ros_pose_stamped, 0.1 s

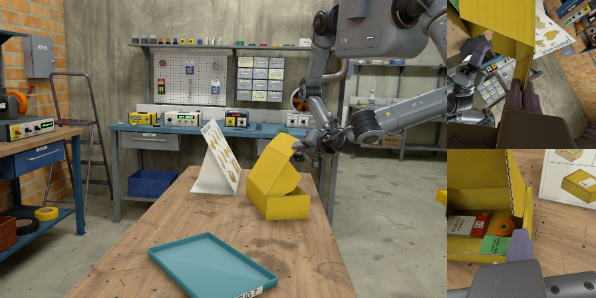R 301 -130 120, 84 2 -55, 2 -100 1, 0. L 376 84 250, 12 -96 -26, 76 -7 65, 6. Base. Camera 1071 1101 482, -38 -90 -20, -93 38 3
right_pose: {position: {x: 0.3012, y: -0.1303, z: 0.1200}, orientation: {x: -0.879, y: -0.012, z: -0.477, w: 0.003}}
right_gripper: {position: 0.0000}
left_pose: {position: {x: 0.3762, y: 0.0836, z: 0.2502}, orientation: {x: 0.702, y: 0.367, z: -0.210, w: 0.573}}
left_gripper: {position: 0.0063}
base: {forward: 0.0000, left: 0.0000, turn_left: 0.000}

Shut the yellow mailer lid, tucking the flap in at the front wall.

right_pose: {position: {x: 0.3079, y: -0.1354, z: 0.1050}, orientation: {x: -0.874, y: -0.012, z: -0.485, w: 0.005}}
right_gripper: {position: 0.0003}
left_pose: {position: {x: 0.3748, y: 0.0840, z: 0.2476}, orientation: {x: 0.707, y: 0.355, z: -0.199, w: 0.579}}
left_gripper: {position: 0.0005}
base: {forward: -0.0001, left: 0.0000, turn_left: 0.000}
